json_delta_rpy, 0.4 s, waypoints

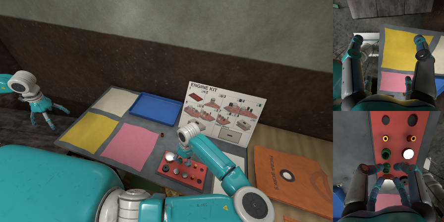R 334 -404 83, 0 0 -100, -58 81 -1, 34, tips 0 -23 123, 24 0 124, 0 24 123, -23 0 123. L 343 268 203, 1 0 -100, 71 70 0, 126, tips 0 73 123, 73 0 123, 0 -73 123, -73 0 123. Base. Camera -24 -373 782, 68 12 -72, 20 -98 3

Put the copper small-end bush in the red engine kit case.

{"right": {"position": {"x": 121.0, "y": 108.8, "z": -0.5}, "rotation": {"roll": -0.1, "pitch": 0.0, "yaw": 0.0}, "thumb": {"thumb_x": 0.0, "thumb_y": -0.1, "thumb_z": 0.0}, "index": {"index_x": 0.1, "index_y": 0.0, "index_z": 0.0}, "middle": {"middle_x": 0.0, "middle_y": 0.2, "middle_z": 0.0}, "ring": {"ring_x": 0.1, "ring_y": 0.0, "ring_z": 0.0}}, "left": {"position": {"x": 0.1, "y": 0.2, "z": -0.1}, "rotation": {"roll": 0.0, "pitch": 0.1, "yaw": 0.0}}}
